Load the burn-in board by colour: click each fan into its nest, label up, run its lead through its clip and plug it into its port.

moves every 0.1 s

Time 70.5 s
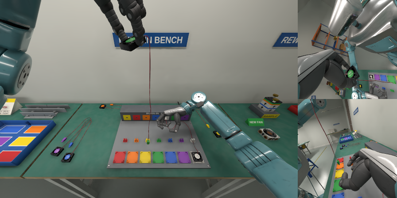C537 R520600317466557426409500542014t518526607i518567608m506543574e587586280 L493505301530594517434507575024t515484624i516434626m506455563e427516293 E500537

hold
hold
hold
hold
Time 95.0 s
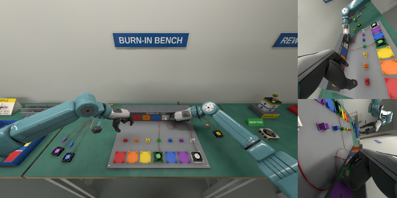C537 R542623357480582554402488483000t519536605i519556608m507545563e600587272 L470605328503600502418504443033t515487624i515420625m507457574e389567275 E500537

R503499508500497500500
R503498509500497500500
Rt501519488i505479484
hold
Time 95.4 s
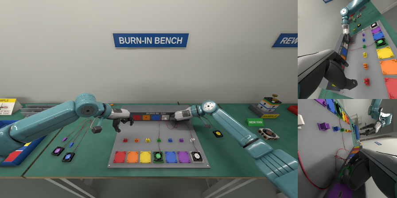C537 R542623358479582553403488480000t521537604i519557608m507545563e599586274 L470605328503600502418504443033t515487624i515420625m507457574e389567275 E500537

hold
R502500505501504500500
R502500502501508500500
R501500499500509500500
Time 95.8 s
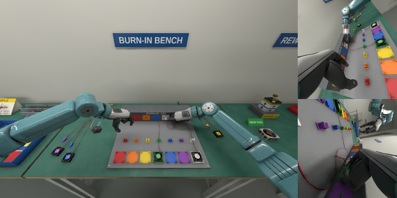C537 R542623357483581556402488487000t521537604i518557609m507545563e600587272 L470605328503600502418503443033t515487624i515420625m507457574e389567275 E500537

R500500497499508501500t500514492i504483489
Rt500505498i501493497
R500500498500502500500t501500500i500500499
Rt501499499i500501499 L500500500
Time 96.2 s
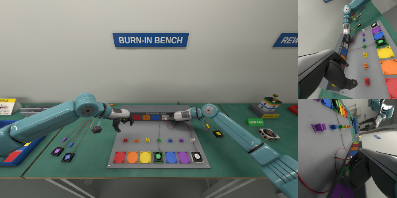C537 R542623357486581556401488493001t520536605i518558609m507545563e601588270 L470605328503600502418503443033t515487624i515420625m507457574e389567275 E500537

R500501499500500500500t501499499i500501499
Rt501498499i500501499
Rt500494500i499506499m500500502
Rt498489502i499510499m500499506
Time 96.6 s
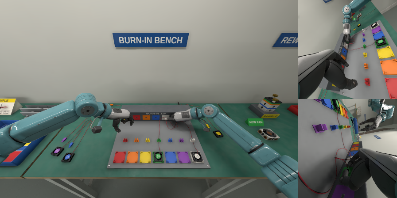C537 R542623356486582556401488493008t520531604i518563608m507545564e602588269 L470605328503600502418503443033t515487624i515420625m507457574e389567275 E500537

Rt497492502i499508500m500498507
Rt498497501i500503500m500499507
R500499500m500500505 L500499500
R500496496499501499500t499501500m500501504 L500496500
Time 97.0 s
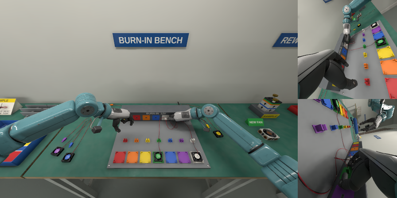C537 R542623356486582556401488493015t518526606i517568608m507543572e602588269 L470605328503600502418503443033t515487624i515420625m507457574e389567275 E500537

R500492492499503498500 L500491500
R500487487498504498500 L500485500
R499481484496505498500e515489496 L500482500
R500470484492503498500 L500480500e499488504
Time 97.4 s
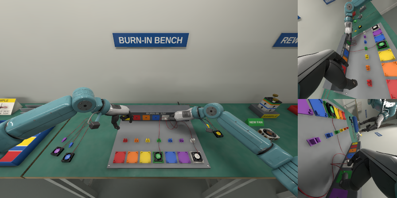C537 R542616350492585553400491499015t517526606i517568608m507544574e606585268 L470599328503600502418503443033t515487624i515420625m507457574e389565276 E500537

R500460486487501498500 L500479500
R500452488483499499500 L500480500
R500450489482499500500 L500481500
R499457491485499500500 L500484500
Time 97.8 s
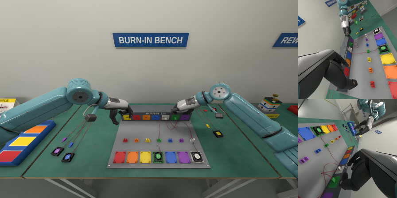C537 R543597344493594532400492501015t517526606i517568608m507544574e607575274 L470590328503600502418503443033t515487624i515420625m507457574e389561277 E500537

R499469493489499500500 L500488500
R500484496493499500500 L500494500
L500498500
hold
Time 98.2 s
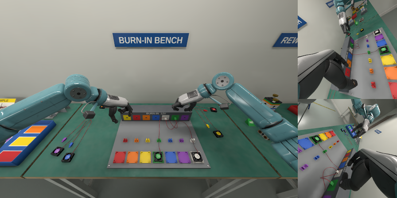C537 R543591343493597524400492500015t517526606i517568608m507544574e605570278 L470588328503600502418503443033t515487624i515420625m507457574e389559278 E500537

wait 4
R499501501
hold
hold
hold
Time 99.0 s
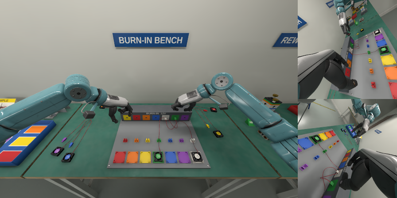C537 R542591343493597524400492500015t517526606i517568608m507544574e605570279 L470588328503600502418503443033t515487624i515420625m507457574e389559278 E500537

R500505500502500500500t500504501i500495500
R500513501505500500500
R501524503509501500500t501504500i501495500
R501532505512501500500i501495500
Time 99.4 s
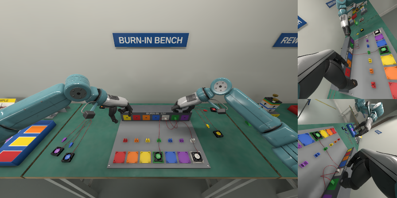C537 R542597344493595531400492500009t517530607i518563608m507544574e607574276 L470588328503600502418503443033t515487624i515420625m507457574e389559278 E500537

R500538506514501500500t500502500i500495500
R500541506515501500500t500502500i500495500
R500538506514501500500t500503500
R500533507512501500500t500503500
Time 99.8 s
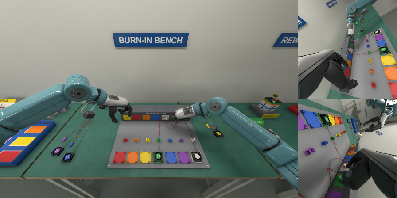C537 R542613347494587550400492500003t518533607i518558608m507544574e608583268 L470588328503600502418503443033t515487624i515420625m507457574e389559278 E500537

R500526507509501500500t500503500
R500520506506501500500t500503500
R500513504504500500500t500501498i500496498
R500508503t501509494i502489494m500500498
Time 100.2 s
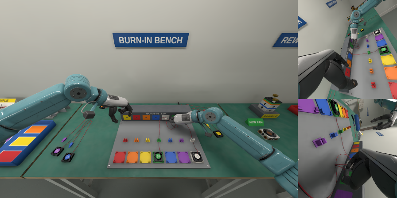C537 R542621350494581558400492500000t518536606i519556608m507544574e607587265 L470588328503600502418503443033t515487624i515420625m507457574e389559278 E500537

R500503503501500500500t500500499i500499499m499500500
R500501502t501507497i501495497m500500499
R500500502t500498503i499506503m500500501
R500500502i499505503
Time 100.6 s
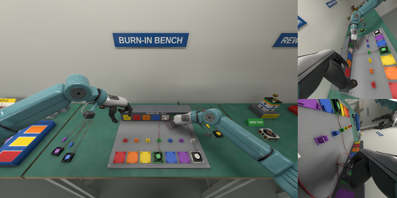C537 R542622351494581559400492500000t518540604i519553606m507544573e606588265 L470588328503600502418503443033t515487624i515420625m507457574e389559278 E500537

Rt499497503
R500500501t500499501
R501500504
R501500507
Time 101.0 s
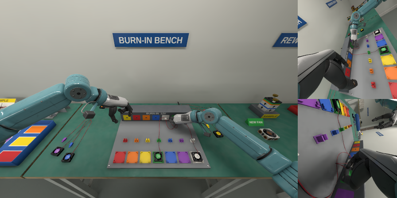C537 R543622352494581559400492500000t518537607i519557608m507544574e606587265 L470588328503600502418503443033t515487624i515420625m507457574e389559278 E500537

R501500508
R501500507
R502499507t499500500
R503499509
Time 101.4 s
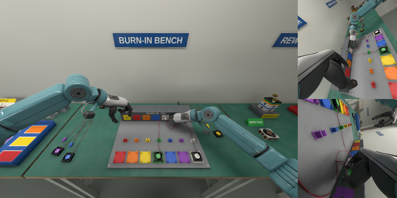C537 R543623354494581558400492500000t519538606i519557608m507544574e605587267 L470588328503600502418503443033t515487624i515420625m507457574e389559278 E500537

R503499511t498500500i500499500
R504498513
R504499514t498503499i500497500
R505499515t499508496i501492497m500500497
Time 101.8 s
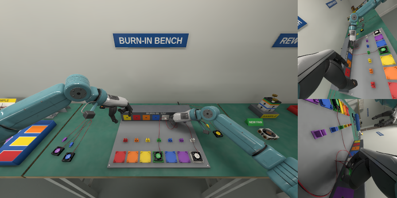C537 R543623355493581558400492499000t520538605i519556606m507544574e604587269 L470588328503600502418504443033t515487624i515420625m507457574e390559279 E500537

R505499515t500514492i502487493
R505498514t500515491i503486493m500500497
R504497507t499512493i501489495m500500497
R503497501t499510495i501491497m500500497
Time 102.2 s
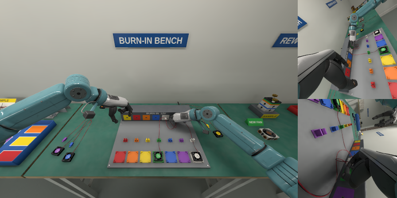C537 R543623355494581558400493499000t520543603i520553604m507544570e604587268 L470588328503600502418504443033t515487624i515420625m507457574e390559279 E500537

R502498497t498504498i500496499m500500499
R500499494t497493501i498506501m500499503
R499499492t497485503i497514503m500500505
R499500490t499484503i498515502m500500502
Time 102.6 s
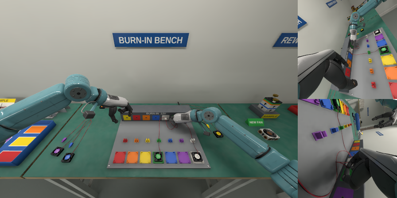C537 R543622353494581559400492500000t518536605i518559606m507543572e606588266 L470588328503600502418503443033t515487624i515420625m507457574e389559278 E500537

R500497493498500500500i499510502m500500502
R500491496497500500500t500496500i500503500m500500502
R499482497495500500500
R499474495492499500500
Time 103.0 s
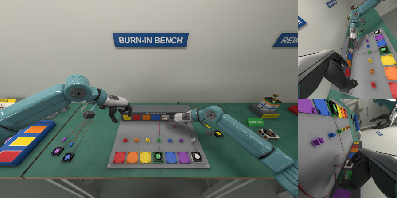C537 R543619350494583555400492501015t517526607i517568608m507544574e607586266 L470588328503600502418503443033t515487624i515420625m507457574e389559278 E500537

R500464493488499500500
R500458491485499500500e501475519
R500455491484499500500
R500457491484499500500
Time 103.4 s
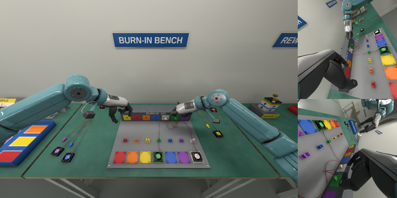C537 R542602346493592538400493501015t517526607i518568607m507544574e607576273 L470588328503600502418503443033t515487624i515420625m507457574e389559278 E500537

R499465492487499501500
R499476495491499501500
R500488498495499500500
hold
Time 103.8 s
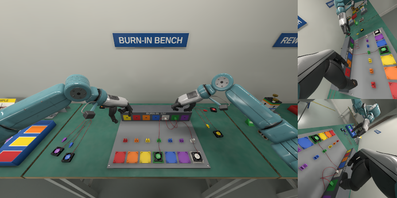C537 R542591343492597524400492500015t517526607i518568607m507544574e605571278 L470588328503600502418503443033t515487624i515420625m507457574e389559278 E500537

R500500500
hold
R500500499 L499500500
R499500498498501500500 L492501497500501500500
R497499496494502500500 L482502493500503500500
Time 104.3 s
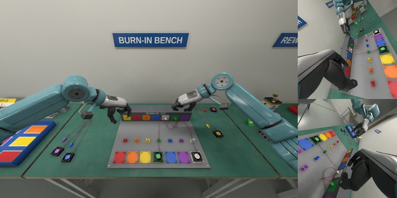C537 R542591342493597522400492501015t517526607i518568607m507544574e605570278 L468588327503600502417503444033t515487624i515420625m507457574e388559277 E500537

R494498492489503499500 L468503488500506500500
R492498489486504499500 L456505484500509500500
R491498487484505500500 L449506481500511500500
R491498487483505501500 L447506480500511500500
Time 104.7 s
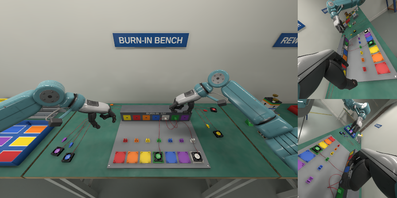C537 R539590337494600501401494509015t517526607i518568607m507544574e602569281 L449590320503600502410504456033t515487624i515420625m507457574e377558264 E500537

R491498487483505501500 L446506480499511500500
R491498487483505501500 L446506481499511500500
R491498486483505501500 L446506480500511500500
R491498486483505501500 L446507480500511500500
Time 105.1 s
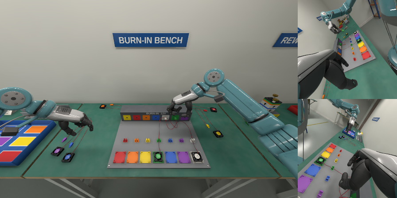C537 R535589330491597477402495518015t517526607i518568607m507544574e599569284 L426593312504600501404504471033t515487624i515420625m507457574e368553246 E500537

R491498487483505502500 L447508480500511501500
R491499487483505503500 L450510481500511501500
R492500486483506503500 L459519485499511500500
R492500486483506503500 L469530489499511500500
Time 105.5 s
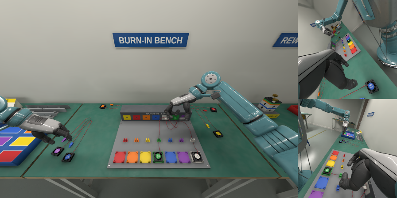C537 R531589323485588455404497527015t517526607i518568607m507544574e597571284 L407599304504600500401504486033t515487624i515420625m507457574e365547236 E500537

R492499487484505504500e501505498 L480541493500511501500
R493499488485505504500 L489546496500510501500
R495500490488504503500 L494538497500507501500
R497500493492503502500 L497525498500505501500
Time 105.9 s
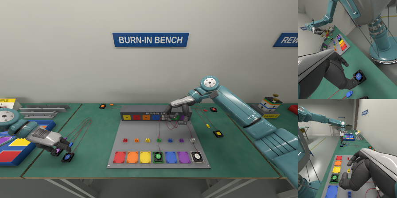C537 R528588318477576439406499533015t517526607i518568607m507544574e597573283 L402616302504600500400504499033t515487624i515420625m507457574e366552238 E500537

L498512499
hold
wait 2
R499500500
hold
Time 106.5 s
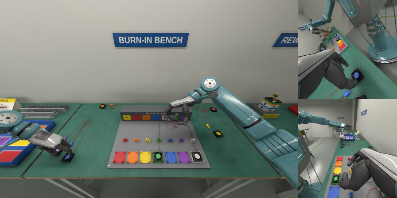C537 R528588317476575438406499534015t517526607i518568607m507544574e598574282 L402618302503600500400503500033t515487624i515420625m507457574e366553239 E500537

R500500500 L501499501
hold
hold
hold
R500500500498501501500 L500504500
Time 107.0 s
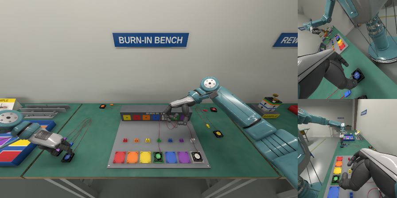C537 R528587317476575439406499534015t517526607i518568607m507544574e598574282 L402617302503600500400503500033t515487624i515420625m507457574e367553239 E500537

R500501500495501502500 L500509500
R500501501493502502500 L500515499
R500501501491503503500 L501519499e501502503
R501501501489504504500 L501518499
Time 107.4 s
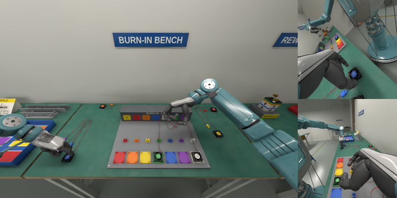C537 R527588317472568432407499537015t517526607i518568607m507544574e597575282 L402623302503600500400503500033t515487624i515420625m507457574e367555240 E500537

R501501501489504504500 L500515500
R501501501492503503500 L500512500
R500501500495502501500 L500507500
L500503500
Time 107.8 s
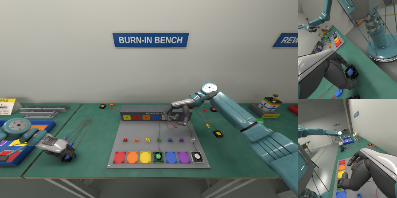C537 R528588317466558426409500542015t517526607i518568607m507544574e596577282 L402628302503600500400503500033t515487624i515420625m507457574e367556241 E500537

R500501500499500500500
hold
Lt500497500i500503500
Lt500495500i500505500
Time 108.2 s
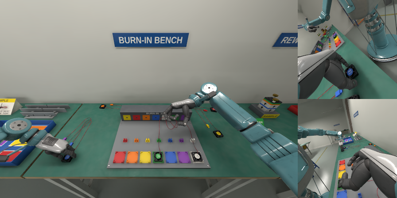C537 R528588317466557425409500542015t517526607i518568607m507544574e596577282 L402628302503600500400503500033t515486624i515421625m507457574e367556241 E500537

Li500505500
Lt500495500i500505500
Li500505500
Lt500495500i500506500
